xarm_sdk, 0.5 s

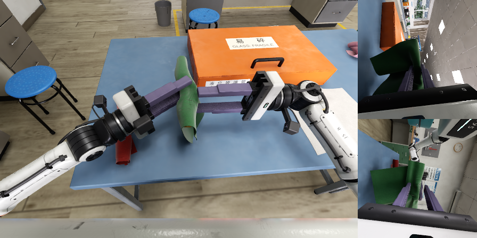R 406 -53 159, -8 100 3, 0 -3 100, 46. L 450 -18 161, 57 -82 8, -1 9 100, 24. Base. Head 0 55. Camera 142 0 459, 57 0 -82, 0 -100 0
right.set_servo_cartesian([406.2, -53.1, 158.9, 88.2, 0.2, -175.2])
right.set_gripper_position(306)
left.set_servo_cartesian([450.4, -18.0, 161.4, 85.3, 2.3, 34.7])
left.set_gripper_position(162)
base.move(0.0, 0.0, 0.0)
head.move(0.0, 55.0)

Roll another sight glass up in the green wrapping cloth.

right.set_servo_cartesian([403.6, -26.1, 159.4, 88.2, 0.2, -175.2])
left.set_servo_cartesian([450.3, -18.1, 161.8, 85.2, 2.3, 34.6])
left.set_gripper_position(110)
